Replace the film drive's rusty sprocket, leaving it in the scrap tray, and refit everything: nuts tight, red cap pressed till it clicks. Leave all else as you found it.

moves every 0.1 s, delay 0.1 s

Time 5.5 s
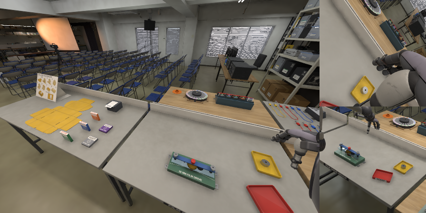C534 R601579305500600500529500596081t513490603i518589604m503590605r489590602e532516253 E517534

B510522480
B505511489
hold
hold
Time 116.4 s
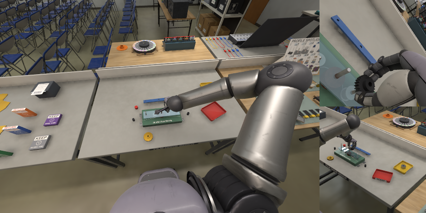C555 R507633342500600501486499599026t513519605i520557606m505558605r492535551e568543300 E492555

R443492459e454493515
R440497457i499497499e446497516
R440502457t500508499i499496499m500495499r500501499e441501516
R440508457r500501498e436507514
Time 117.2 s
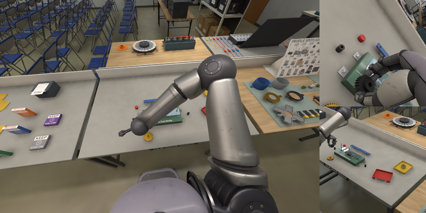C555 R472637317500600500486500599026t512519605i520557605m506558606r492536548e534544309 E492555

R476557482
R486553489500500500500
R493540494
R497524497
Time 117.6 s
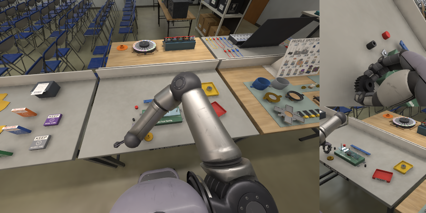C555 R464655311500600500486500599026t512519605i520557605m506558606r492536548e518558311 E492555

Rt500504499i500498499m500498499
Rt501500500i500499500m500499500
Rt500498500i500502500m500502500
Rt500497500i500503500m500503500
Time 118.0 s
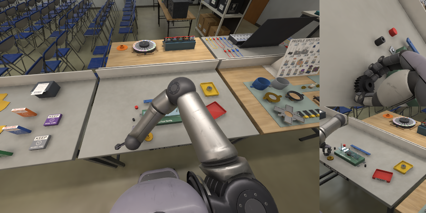C555 R464659311500600500486500599027t513518605i520557605m506558606r492536548e515563311 E492555

Rt500497500i500505500m500504500
Rt500495500i500507500m500507500r500499502
Rm500505500r500499504
Rt500498500r500498505
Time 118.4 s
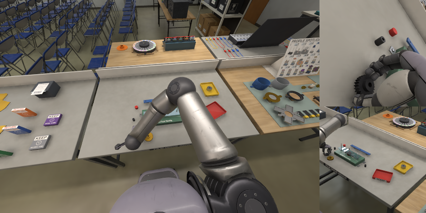C555 R464659311500600500486500599037t513514605i520563605m506564606r492535549e515563311 E492555

Rr500499505
hold
Rr500500502
hold
hold
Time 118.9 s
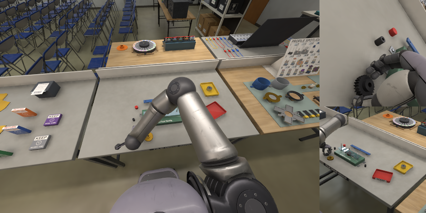C555 R464659311500600500486500599040t512513605i520565605m506565606r492534555e515563311 E492555

hold
hold
R501500500
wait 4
R500492499t500493500i500508500m500508500
R500483499t500488500i500512500m500512500
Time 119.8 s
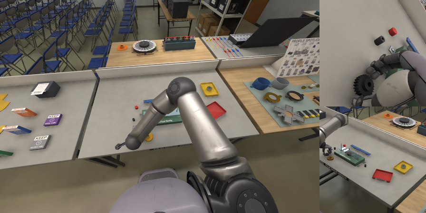C555 R464659311500600500486500599040t512513605i520565605m506565606r492534555e516563311 E492555

R501469501i500511500
R503458503
R510449508e529463497
R517446514
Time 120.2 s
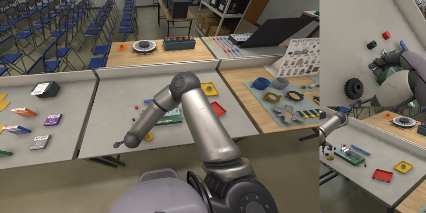C555 R464651311500600500487500599063t512502605i520577606m506577606r492534555e518556310 E492555

R526451522
R534460529
R541472535
R545483539
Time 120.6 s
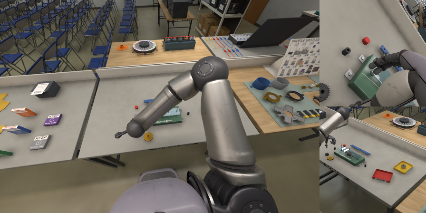C555 R472635318500600500486500599064t512501605i520577606m506577606r492534555e532544309 E492555

R548493541
R548501541e550502493
R547509540500500500500
R545518538
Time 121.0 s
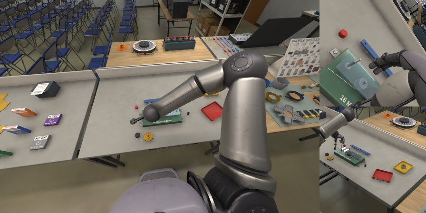C555 R487631331500600500486500599064t512501605i520577606m506577606r492534555e549541306 E492555

R536529531
R526536522
R514535512
R506529505
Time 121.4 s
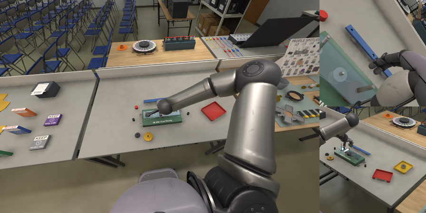C555 R499640342500600500486500599064t512501605i520577606m506577606r492534555e559546306 E492555

R502518501
hold
hold
R499500499
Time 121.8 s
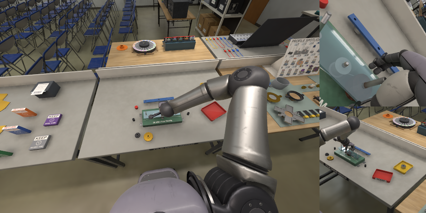C555 R501647343500600500486500599064t512501605i520577606m506577606r492534555e558551308 E492555

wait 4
R498499499
hold
hold
hold
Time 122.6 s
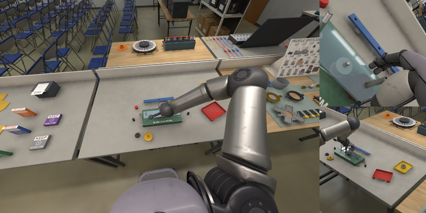C555 R501647343500600500486500599064t512501605i520577606m506577606r492534555e558552308 E492555

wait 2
R500499500500501500500t500502500i500497500m500496500
Ri500496500m500495500
Rt500502500i500496500
Rt500502500i500496500m500495500
Rt500502500i500496500m500495500
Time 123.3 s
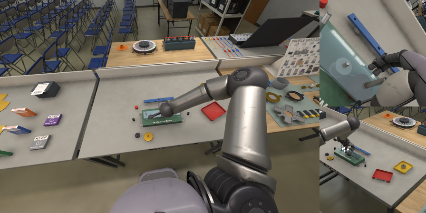C555 R501647344500600500487500599059t513502605i520574605m506573606r492534555e558552308 E492555

Rt500502500i500496500m500494500
Rt500502500i500496500m500494500
Rt500502500i500495500m500494500
Rt500502500i500495500m500499500
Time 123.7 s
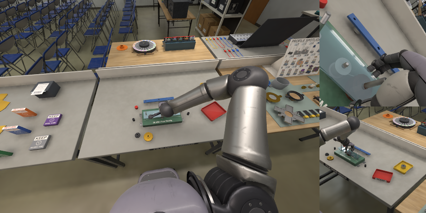C555 R501647344500600500487500599050t513505605i520568606m506567606r492534555e558552308 E492555

Rt500498500i500495500m500500499
Rt500502500i500499500m500496499
Rt500507500i499497499m499493498r500500499
Rt501513499i499494499m499491498r500500497
hold
R499498498i500493499m500491498
R499490498r500500498e505496497
R499480498r500500498
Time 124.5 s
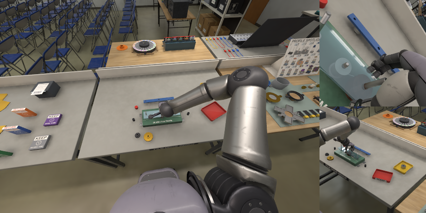C555 R501647344500600500487500599048t513506605i520566605m505566605r492534552e558552308 E492555

R499472498r500500498
R500470498
R499477498t500511500r500501498
hold
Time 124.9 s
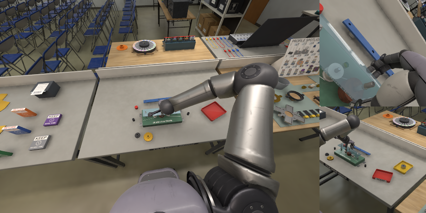C555 R501640344500600500487500599048t513506605i520566605m506566605r492534550e560547306 E492555

hold
Rr500501498
hold
hold
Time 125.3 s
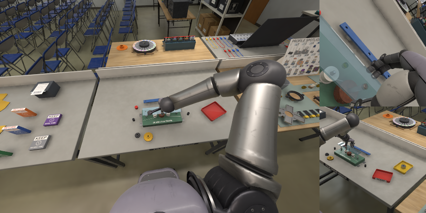C555 R501637343500600500487500599048t513506605i520566605m506566605r492535548e560545305 E492555

R499493498
R499487498
R499482498
R499481501
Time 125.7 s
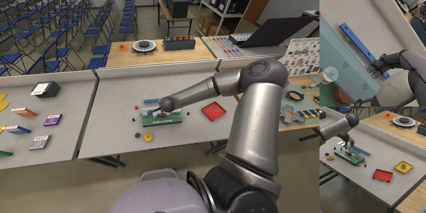C555 R501636343500600500487500599048t512505605i520566605m506566605r492535547e561544304 E492555

R498484515
R495489531
R493494548500500499500e484504508
R491498559e478511513
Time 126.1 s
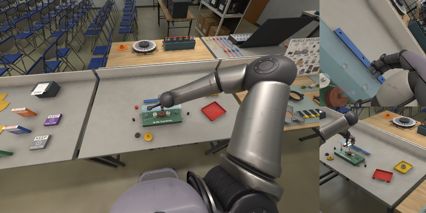C555 R500631348500600500487500599048t512505605i520565605m506565605r492535547e560541303 E492555

R490506564500499499500
R491516562
R492532552501499499500
R494546540
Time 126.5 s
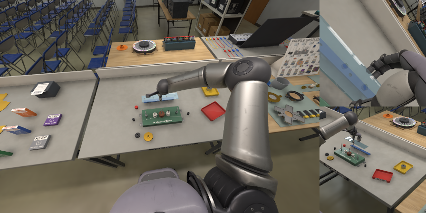C555 R498632367501600499487501599048t512505605i520565605m506565605r492535547e552546308 E492555

R496552525
R498550513
R499538505
R499526501
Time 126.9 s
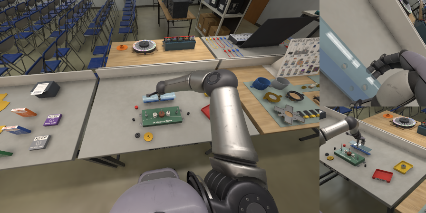C555 R496648378502600499486501599048t512505605i520565605m506565605r492535547e544559313 E492555

R499514499
Rt500510500i499497500m500495499r500501500
Rt500503500i500499500m500498500r500501500
Rt500499500i500501500m500501500r500499500
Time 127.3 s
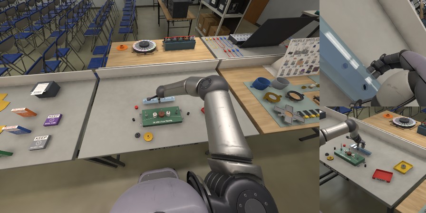C555 R496655378502600500486500599048t512505605i520565605m506565605r492536547e541564314 E492555

Rt500498500i500502500m500502500r500499500
Rt500497500i500503500m500503500
Rt500497500i500504500m500504500
Ri500505500m500505500r500500501
Rt500501500i500506500m500507500r500499504
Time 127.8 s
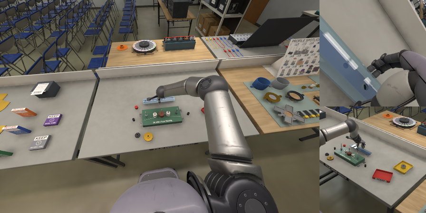C555 R496655378502600500486500599056t512501605i520569605m506569606r492535547e542564314 E492555

Rt500503500i500505500r500500505
Rr500499505
Rr500499505
hold
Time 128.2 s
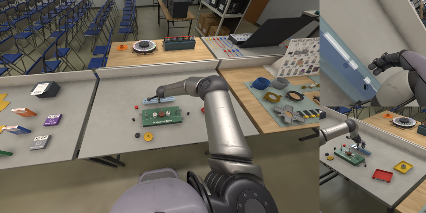C555 R496655378502600500486500599060t512503605i520575605m506575606r492534552e542564314 E492555

Rr500500502
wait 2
R500491499
R500481499t500503500i500497500m500497500
R500464498m500498499
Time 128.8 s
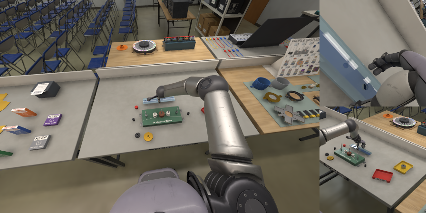C555 R496654378502600500486500599059t512503605i520575605m506575606r492534555e542564314 E492555

R499450496t501507500i500495500m500496499r500500499e513468492
R500438490t501512499i499493500m500494499r500500497e518461488
R501435482t500501500i500499500m500499500r500500501
R504445465t500497500i500502500
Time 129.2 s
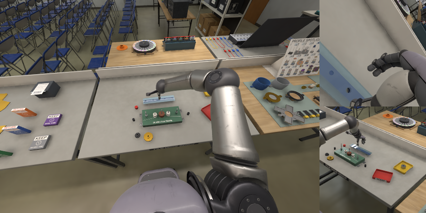C555 R497641378502600500486500599048t513510605i520570605m506571605r492534554e545554312 E492555

R506461449r500500502
R508478436
R509494431
R508515436500500501500t500499500e523496491
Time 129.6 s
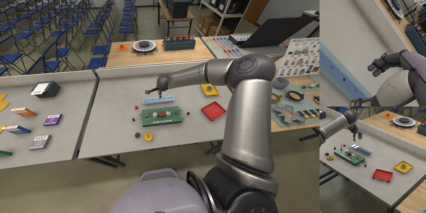C555 R498626364502600500486500599052t513507605i520571605m506571605r492534556e554541305 E492555

R506535447e515514503
R504551464e506529513
R502557479e497538518
R500551490
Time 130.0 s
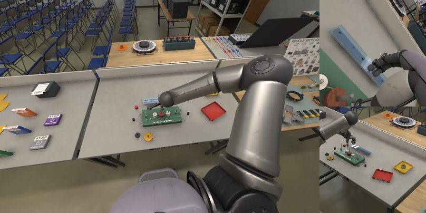C555 R501634346501600501486499599052t513507605i520572605m506571605r492534556e559543304 E492555

R500539495
R499523497
R499511498
hold
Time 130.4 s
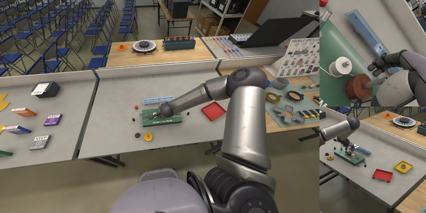C555 R501649344501600500486500599052t513507605i520572605m506571605r492534556e558552309 E492555

hold
hold
R499500500500501501500
Rt500504500i500495501m500496501
Ri500495501m500495501
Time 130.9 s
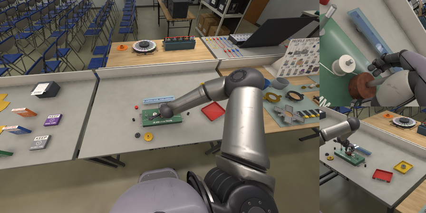C555 R501650344501600500486500599052t513507605i520572605m506571605r492534556e557553309 E492555

Rt500504500i500495500
Rt500504500i500495500m500495500
Rt500504500i500494500m500494500
Rt500504500i500494500m500494500
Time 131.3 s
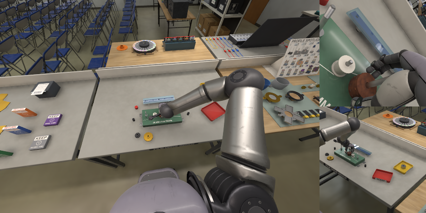C555 R501650344500600500487500599043t513511605i520566606m506566606r492534556e558554309 E492555

Rt500504500i500494500m500494500
Rt500499500i500498500m500497500
Rt500504499i500497499m500498499
Rt500510499i499496499m499497499r500500498
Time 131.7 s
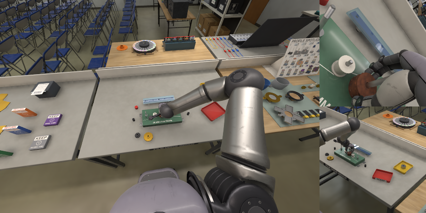C555 R501650344500600500487500599036t513512605i520561606m506561606r492534556e558554309 E492555

R499497499t501514498i499495499m499495498
R499487499r500500497
R499474499t501513498i500493499m500493498
R499462499i500492498r500500498
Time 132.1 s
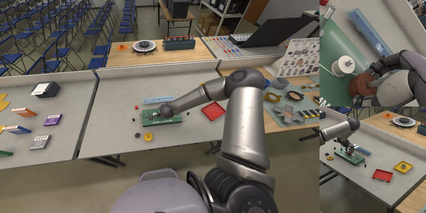C555 R501649344500600500487500599034t513514604i520560606m505561605r492534553e558553309 E492555

R500456499r500500498
R500453499499500500500r500500498e510469482
R502453500
R515459500i499494499m500494498r500500498
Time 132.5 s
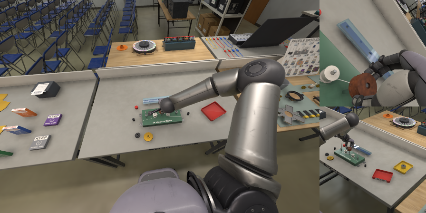C555 R501636344500600500487500599034t513513605i520559605m505560605r492534551e560543304 E492555

R531467501
R550479502
R562490502500499500500i499493499r500501498
R569498502e555511461
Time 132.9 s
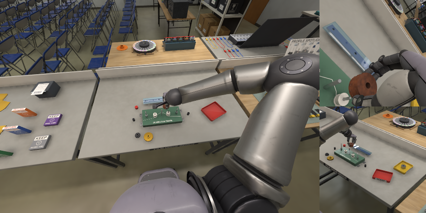C555 R510625344500600500487500599034t513513605i520560605m505560605r492534549e569537296 E492555

R567506502e551518463
R553525501
R535545500r500501499
R519559500
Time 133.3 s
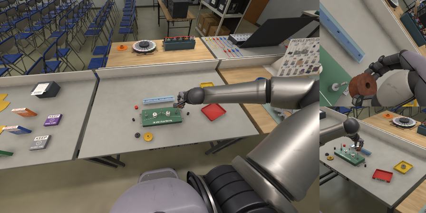C555 R531626346499600500486500599034t513513605i520560606m505560605r492535548e585541285 E492555

R508559500
R503542499
R500523499
R500507499
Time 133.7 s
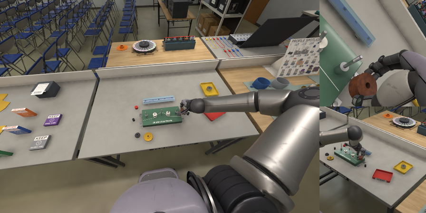C555 R536644345500600499486501599034t513513605i520560606m505560605r492536547e587552289 E492555

R499501499
hold
hold
B500497500
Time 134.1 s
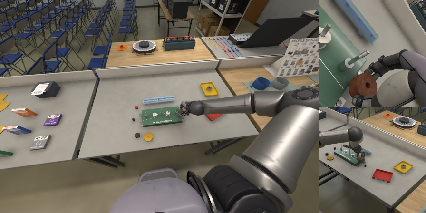C555 R536646346500600500486500599034t513513605i520560606m505560605r492536547e587554290 E492555

B500487500
B501474499
B502461499
B502450499
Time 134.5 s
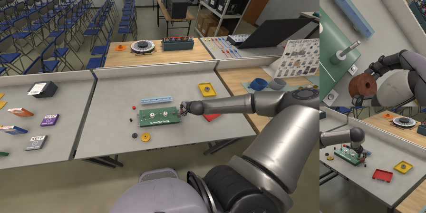C555 R537646346500600500486500599034t513513605i520560606m505560605r492536547e587554290 E492555

B502443499
B502439498
B502439498
B502441499
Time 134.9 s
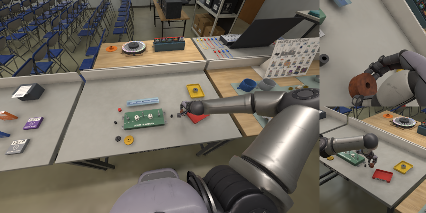C555 R536646346500600500486500599034t513513605i520560606m505560605r492536547e584554289 E492555

B502447499
B501456499
B501468499
B501481500
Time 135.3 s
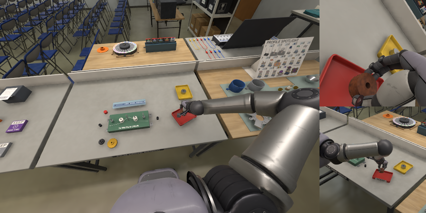C555 R535647345499600499486500599034t513513605i520560606m505560605r492536547e584553289 E492555

hold
hold
hold
hold
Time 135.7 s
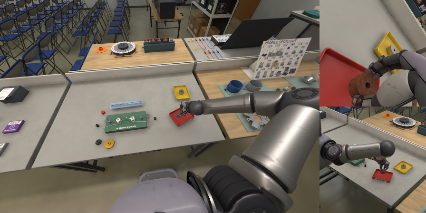C555 R536646345500600499486500599034t513513605i520560606m505560605r492536547e587553290 E492555

hold
hold
hold
hold
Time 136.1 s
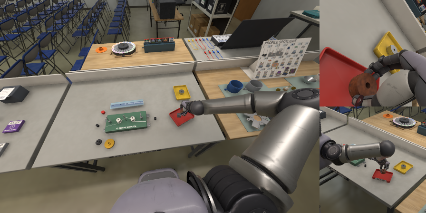C555 R536646345500600500486500599034t513513605i520560606m505560605r492536547e587554290 E492555

R498510500
R498522500
R498528501
R498526501
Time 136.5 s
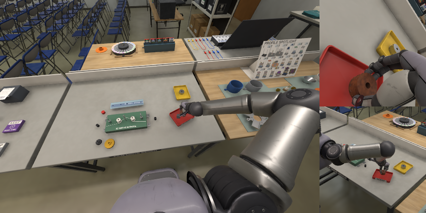C555 R536650346500600499486500599034t513513605i520560606m505560605r492536547e586555291 E492555

R498517500
Rt500510499i499495499m500496499
Rt500503500i500498500m500499500
Rt500499500i500501500m500501500
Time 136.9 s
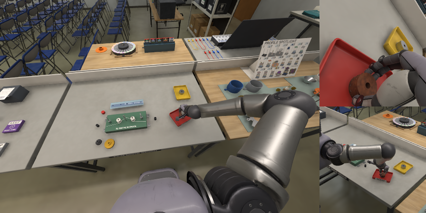C555 R535656346500600499486501599034t513513605i520560606m505560605r492536547e585560294 E492555

Rt500498500i500502500m500502500
Rt500497500i500504500m500503500
Rt500496500i500505500m500504500
Rt500495500i500509500m500507500r500499504
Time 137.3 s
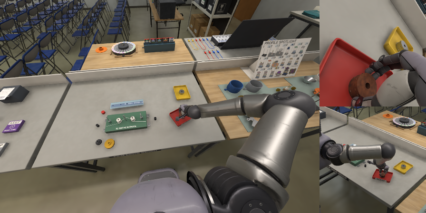C555 R535656346500600500486500599040t513510605i520563606m505563606r492536547e585560294 E492555

Rt500499500i500506500r500498505
Rr500498506
Rr500499505
Rr500500504
